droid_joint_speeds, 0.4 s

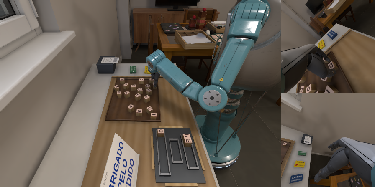R joints 131 0 -84 81 -96 95 -99, 477 74 448, 0 0 -100, 100 0 0, 96, tips 15 -12 123, 21 106 124, 4 106 125. L joints 4 41 1 117 66 -78 -38, 395 281 53, -1 0 -100, -56 83 0, 20, tips 15 -22 125, 15 -72 126, 6 -44 74. Torso joints 281. Base. Camera 83 921 555, 42 -65 -64, -84 -54 -1

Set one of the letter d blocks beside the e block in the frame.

[0.00, 0.00, 0.00, 0.00, 0.00, 0.00, 0.00, 0.00, 0.000, 0.000, 0.000, 0.000, 0.000, 0.000, 0.000, 0.000, 0.000, -0.03, -0.02, -0.02, -0.05, -0.02, 0.06, -0.06, 0.90, 0.000, -0.012, 0.000, 0.000, 0.016, 0.000, 0.000, 0.000, 0.000, 0.000, 0.000, 0.000, 0.000]
